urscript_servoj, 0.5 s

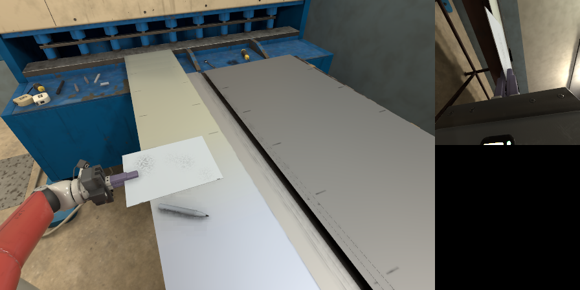R joints -72 -12 17 124 -87 88 23, 270 300 5, 100 0 0, 0 0 100, 1. Torso joints 88. Camera 354 -191 506, 24 70 -67, 94 -35 -2
servoj([-1.2642, -0.2016, 0.3019, 2.1712, -1.5226, 1.5387, 0.4098])
rq_move(253)
set_torso([0.088])

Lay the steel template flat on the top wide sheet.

servoj([-1.2668, -0.2018, 0.3013, 2.1772, -1.5244, 1.5412, 0.4164])
rq_move(255)
set_torso([0.110])
